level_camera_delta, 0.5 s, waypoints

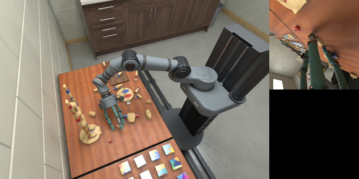R -93 889 397, 37 66 -65, -40 75 53, 73. Base. Camera 920, 0 79 61, 100 0 0

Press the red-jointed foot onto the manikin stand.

R488468521506483510501
